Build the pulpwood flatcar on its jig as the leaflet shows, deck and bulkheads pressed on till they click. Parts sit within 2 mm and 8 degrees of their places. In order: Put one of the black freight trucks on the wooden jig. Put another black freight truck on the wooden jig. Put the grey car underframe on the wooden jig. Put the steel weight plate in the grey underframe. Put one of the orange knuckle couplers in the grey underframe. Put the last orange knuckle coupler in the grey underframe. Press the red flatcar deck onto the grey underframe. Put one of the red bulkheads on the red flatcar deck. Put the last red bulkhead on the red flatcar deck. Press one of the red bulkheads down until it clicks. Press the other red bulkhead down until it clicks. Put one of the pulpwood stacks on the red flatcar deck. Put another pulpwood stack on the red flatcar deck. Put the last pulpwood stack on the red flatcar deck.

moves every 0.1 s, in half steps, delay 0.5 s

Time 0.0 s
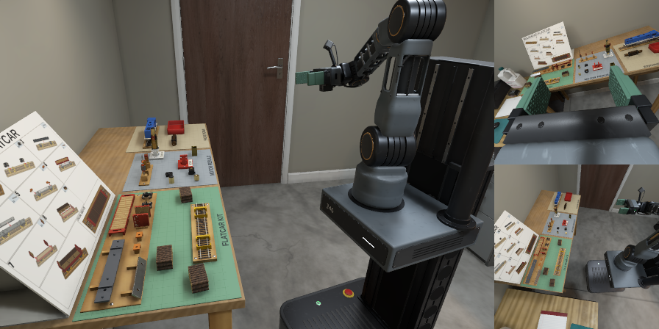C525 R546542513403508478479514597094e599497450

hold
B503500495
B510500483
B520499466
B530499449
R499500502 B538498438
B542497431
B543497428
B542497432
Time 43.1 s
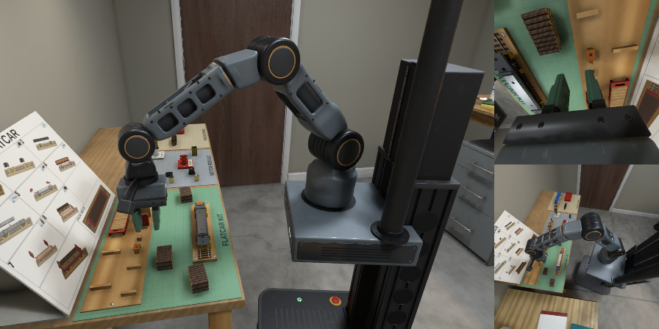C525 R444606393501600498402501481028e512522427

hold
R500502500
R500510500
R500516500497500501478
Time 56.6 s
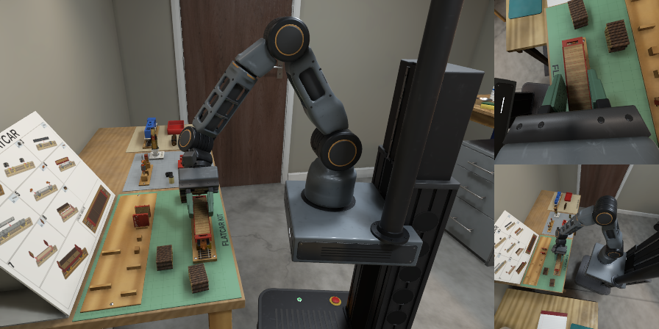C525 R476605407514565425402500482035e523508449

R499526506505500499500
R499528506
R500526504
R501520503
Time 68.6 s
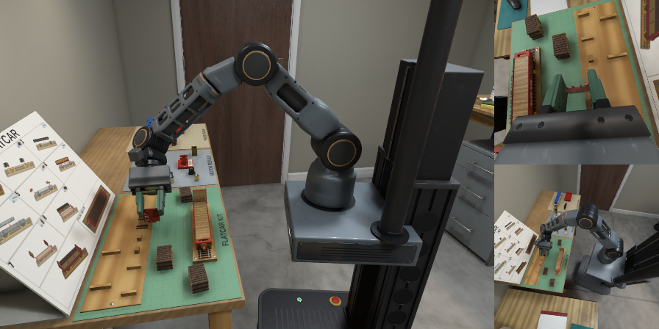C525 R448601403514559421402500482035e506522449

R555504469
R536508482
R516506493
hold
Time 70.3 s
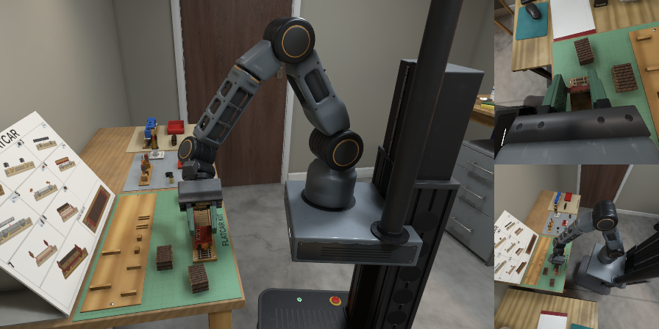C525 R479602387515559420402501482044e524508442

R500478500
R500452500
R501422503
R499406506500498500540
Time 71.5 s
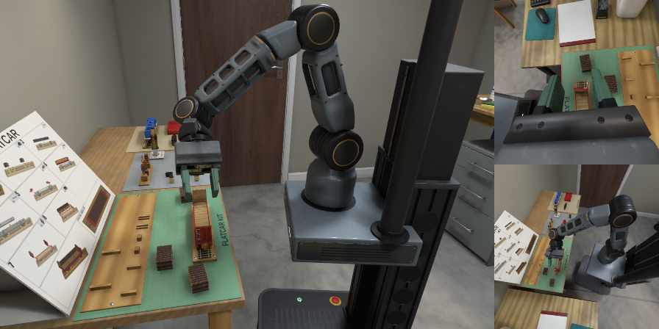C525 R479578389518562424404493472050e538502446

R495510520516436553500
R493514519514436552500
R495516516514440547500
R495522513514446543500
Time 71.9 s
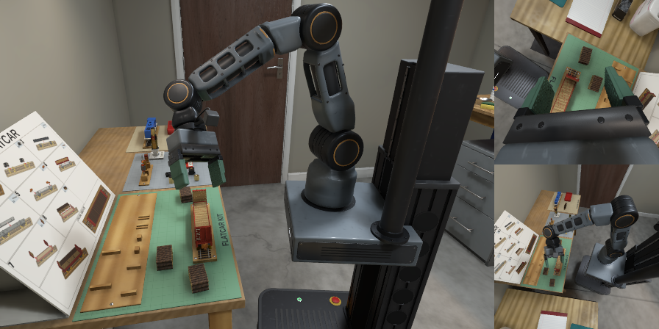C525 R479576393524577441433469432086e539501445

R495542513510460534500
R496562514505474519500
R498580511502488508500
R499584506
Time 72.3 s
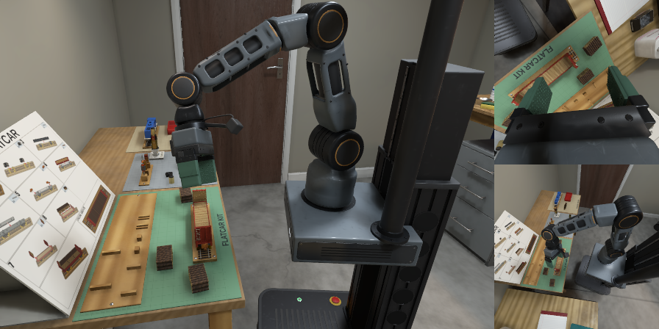C525 R478578397516590459485462409090e542501445

R500570504
R501546503
R502522501
hold
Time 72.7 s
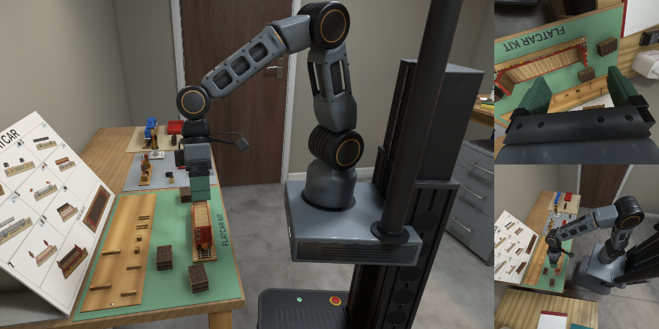C525 R477588400507595468517468407090e543500444

hold
hold
R497508501
R497518501502500501500
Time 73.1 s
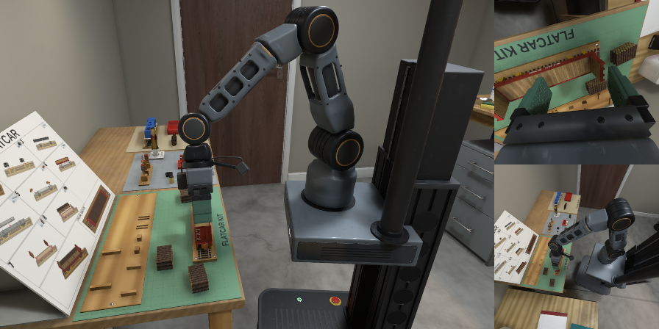C525 R477601400507595469517468407090e536503442

R497520501
R500518500503500502500
R500520500504500500500
R500524500
R500526500504500500500
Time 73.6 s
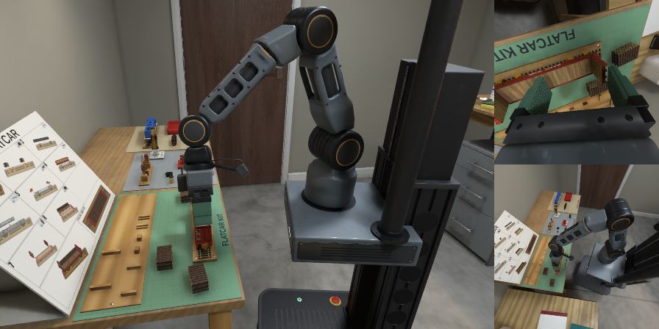C525 R477602400506595469517468407090e536503441

R500522500
R500508500503500499500
R500494500499500497500
R500490500
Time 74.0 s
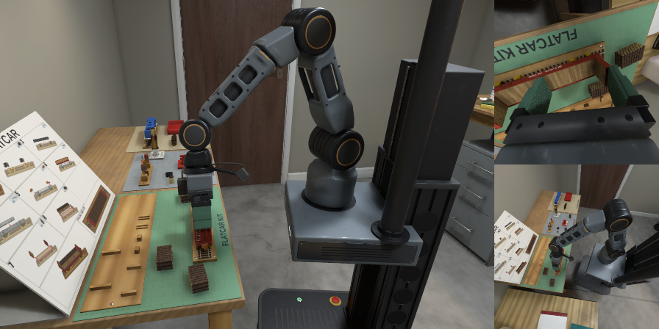C525 R477604400506595470518469407090e534504441

R500488500
hold
hold
hold
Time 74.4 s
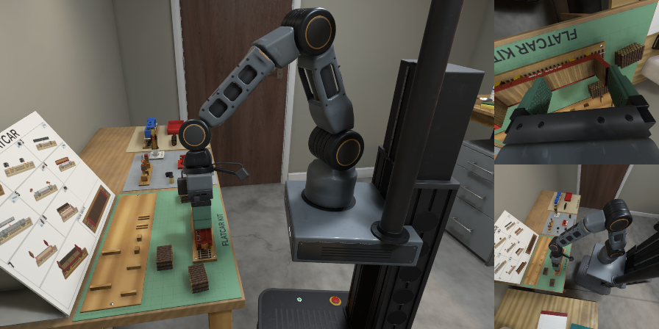C525 R476604400506595469518469407090e534504441

R499484506
R496472514502500501500
R495474525516500505500
R495488532534500506500
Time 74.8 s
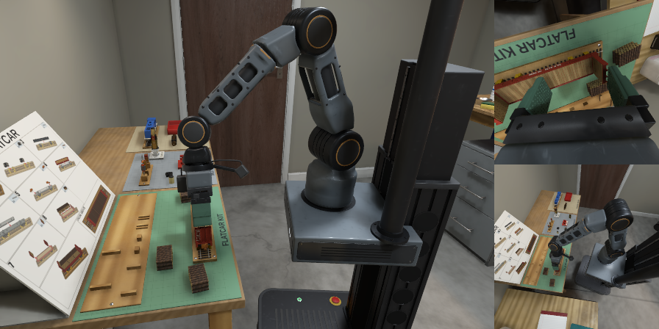C525 R476602400506595469517468407090e535503441

R495498541551500508500
R492500551558500511500
R490500550556500511500
R491502543550500510500
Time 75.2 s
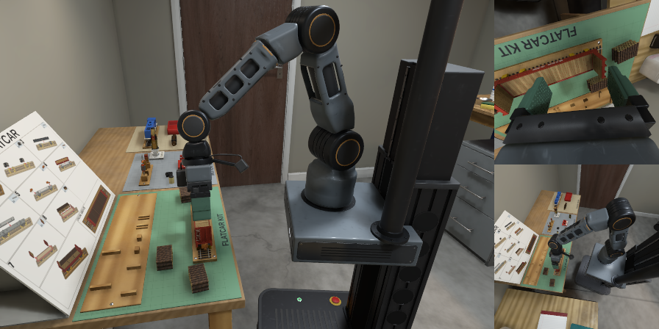C525 R476598402506595470518470406090e537502442

R493506535542500508500
R495510529529500505500
R495518520517500503500
R498522515
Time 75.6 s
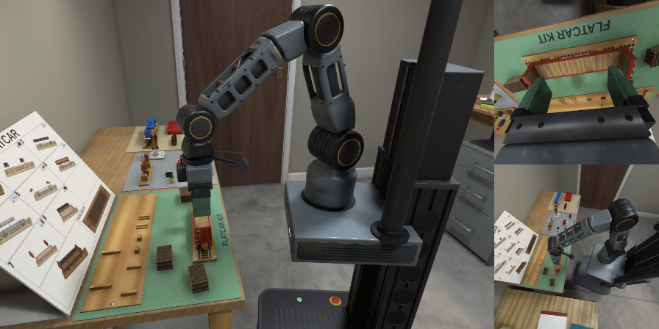C525 R474597412498599510518510402090e538502440

R500516507
R501506503
hold
hold
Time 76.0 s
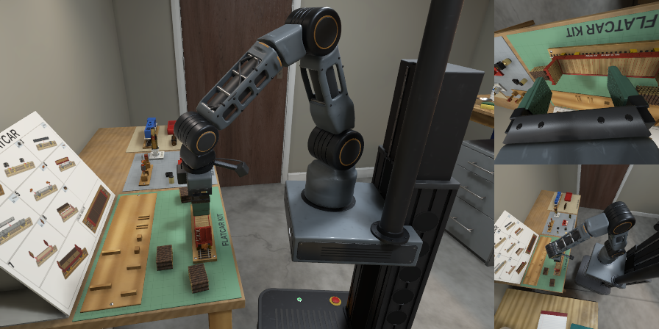C525 R473599418494595531517531407090e537503437

R500508500
R498514499497500501500
R498518499496500500500
R499516502
R502520501496500500500
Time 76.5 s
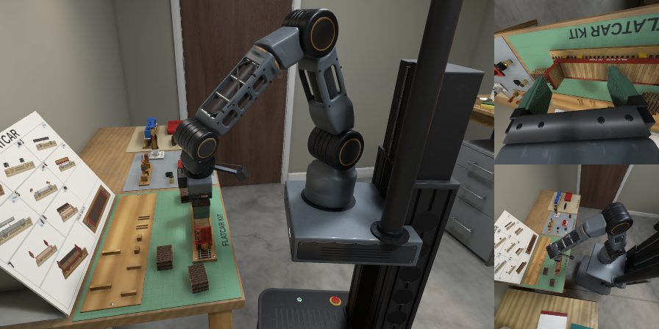C525 R473602419494594532518533407090e535504437

R500524500
R500524500495500497500
R500522500
R502508501498500499500
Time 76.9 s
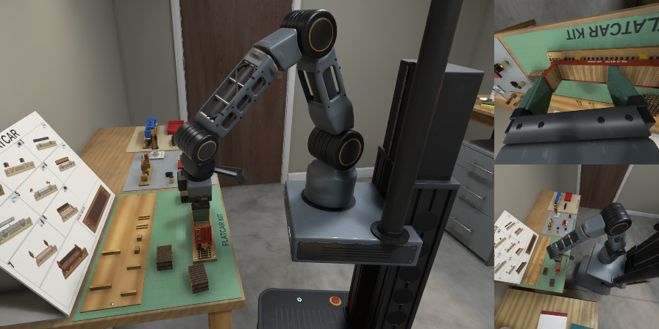C525 R473604419494595531517531407090e534504436

R501494503501500498500
R501490503
R499488502
hold
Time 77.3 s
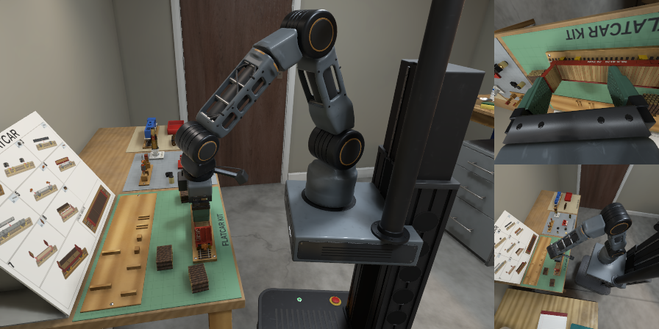C525 R473604419494595531517531407090e534505436

hold
hold
R498482508
R494466515498502499460
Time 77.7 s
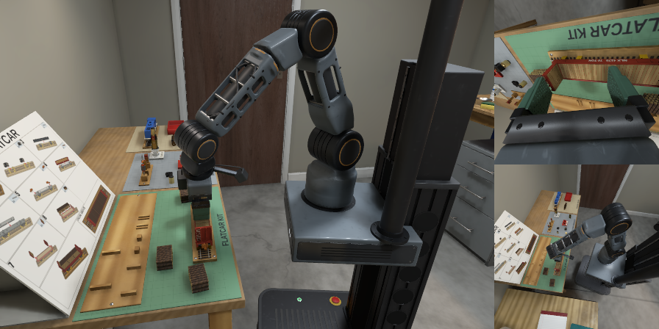C525 R473602420494595532518532407090e534504437

R491472520491516492460
R490490522483534486460
R490504525472554477500
R490504525466566471463
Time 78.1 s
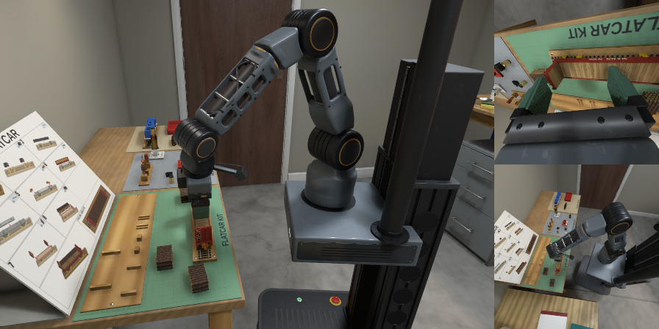C525 R473602420494595531518532407090e535504437

R488506528462570466500
R486506529461570468500
R482506531461570468500
R479506532461572468500
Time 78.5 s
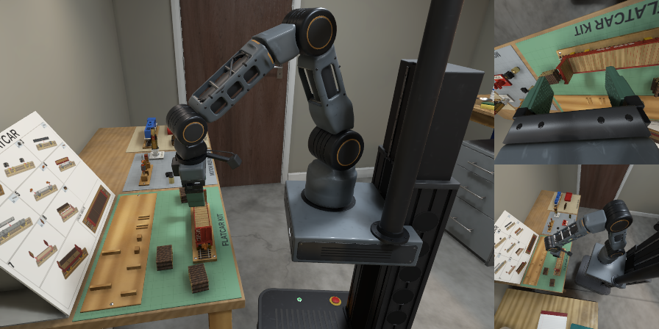C525 R471597424506597523504523403079e535504440

R479506529462572466500
R483504525463570467500
R486504517466564471500
R485504514468558475500
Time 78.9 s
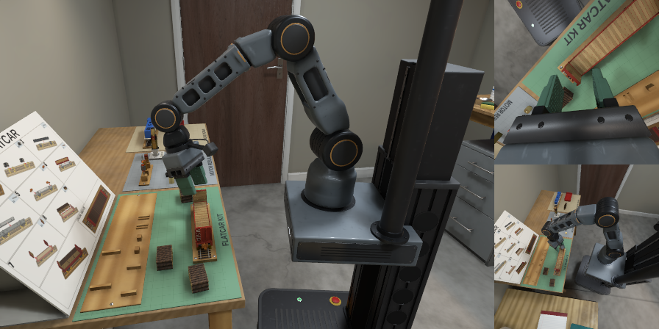C525 R468598431533593481451499413046e523508448

R485508519476544482500
R483514525485530487500
R486524524491516492500
R489528519
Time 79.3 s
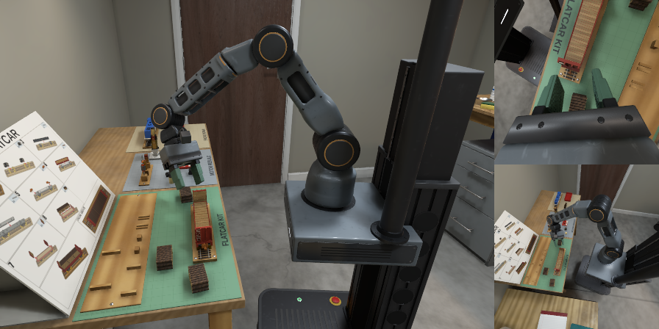C525 R465599436533576445418495444046e517512456

R494520510500500500500
R499508502
hold
hold
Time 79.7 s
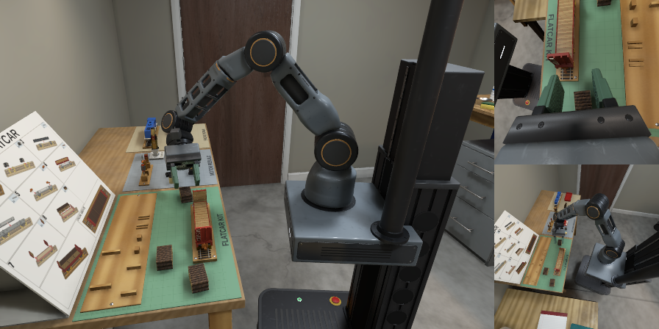C525 R461602440523562425404500471046e512517464

R500514500
R500528500
R500532500
R501526498
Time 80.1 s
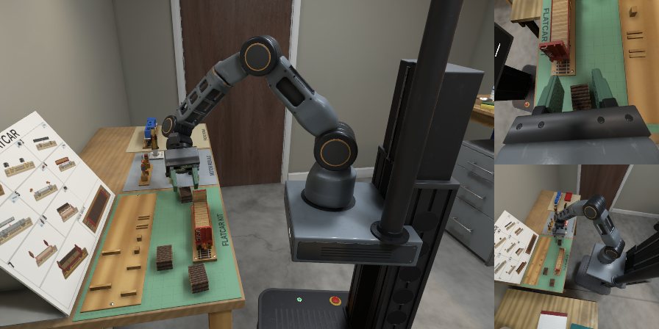C525 R460605442523562425404500471046e511519465

hold
R500506500
hold
R500500500500500500475
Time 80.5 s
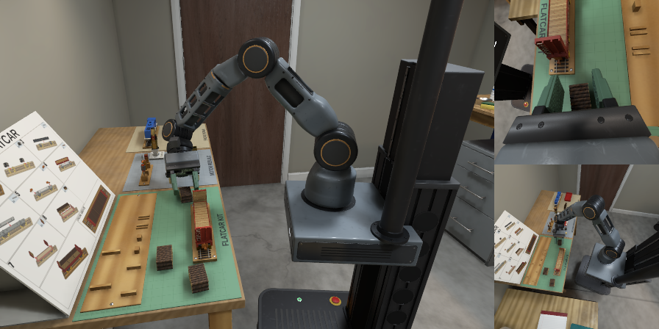C525 R460609441523562425404500471046e509520465

hold
R500500500
hold
hold
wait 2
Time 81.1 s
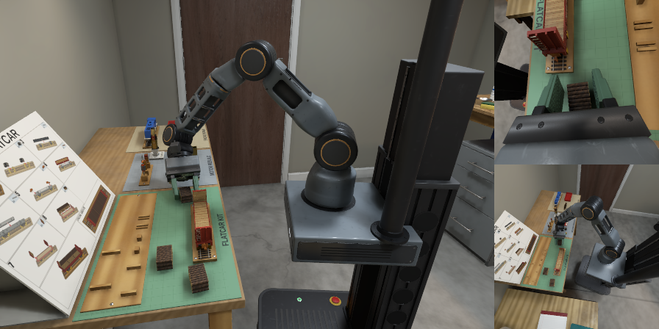C525 R460611441523562425404500471046e508522465

hold
R500480500
R500454500
R501424498
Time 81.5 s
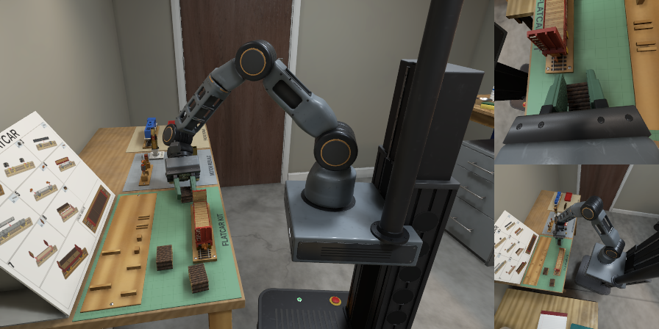C525 R460611441523562425404500471031e508522465

R502406497
R501394494
R502392492
R504392489
R509392484
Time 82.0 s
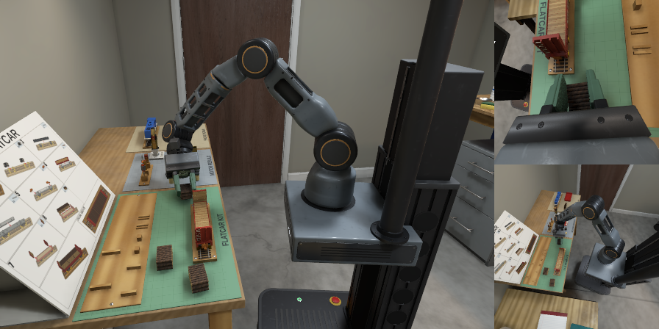C525 R460607441523562425404500471031e510519465

R514396476500500500500
R518404464500504500500
R528426444500508500500
R538458427500510500500
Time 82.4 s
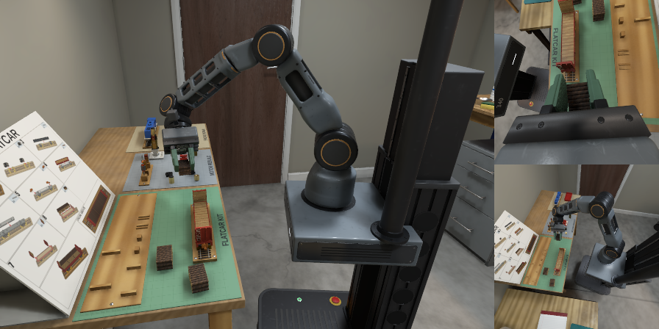C525 R461583440523562425404500471031e522509461

R539506421498512499500
R535548428498512499500
R527580449
R519598467500504500500
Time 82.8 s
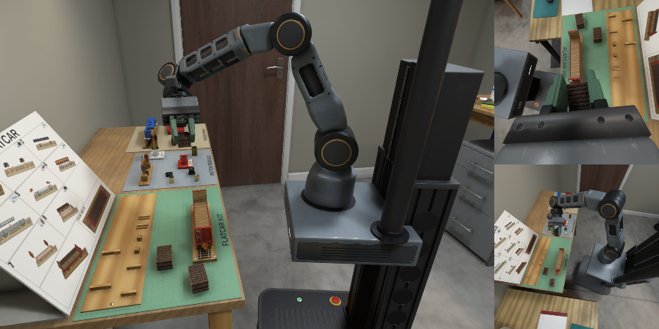C525 R463565435522563425404500472031e530505458

R511608481
R506608490
R505600496
R502588497
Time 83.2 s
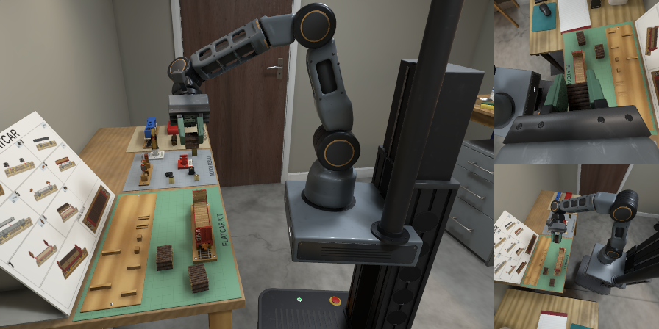C525 R471564420516562423402500480031e541501454

R501566498
R500544500
R501522503
hold
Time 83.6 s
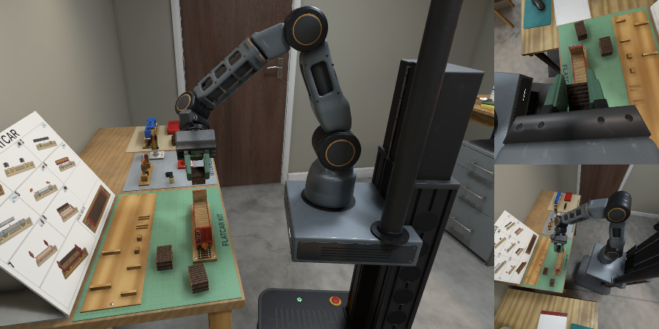C525 R474588415515562423402500481031e531504453

R500500500
hold
hold
R500502504
